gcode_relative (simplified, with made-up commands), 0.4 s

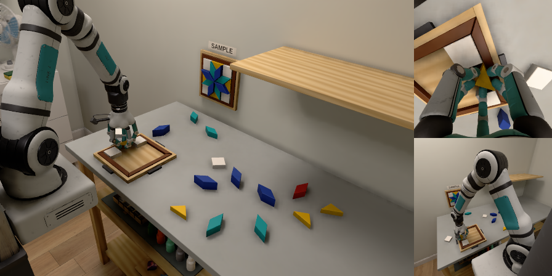R 449 208 36, 0 0 -100, 97 23 0, 32, tips 0 -22 147, 23 -6 147, 16 20 147, -14 20 148, -23 -8 147. Base. Camera -114 -735 722, 64 56 -52, 68 -73 4

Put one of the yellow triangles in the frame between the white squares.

G91 G1 X0.0 Y0.0 Z0.0 A0.0 B0.0 C0.0 S38.7
M100 (thumb) 0.0 -5.3 0.2
M100 (index) 5.3 -1.8 0.2
M100 (middle) 5.0 5.1 0.5
M100 (ring) -4.0 4.5 0.5
M100 (little) -5.1 -2.5 0.3
